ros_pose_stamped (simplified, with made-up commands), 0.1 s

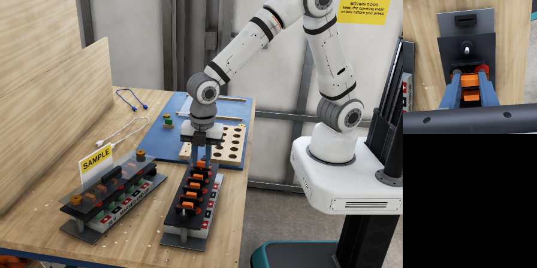R 512 183 107, 0 0 -100, -98 22 0, 25. Camera 550 1066 667, -4 -88 -47, -100 3 2
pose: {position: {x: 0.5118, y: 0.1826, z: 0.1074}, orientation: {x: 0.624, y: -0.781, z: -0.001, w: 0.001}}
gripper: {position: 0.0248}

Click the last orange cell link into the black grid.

pose: {position: {x: 0.5112, y: 0.1821, z: 0.1035}, orientation: {x: 0.625, y: -0.781, z: 0.000, w: 0.001}}
gripper: {position: 0.0015}
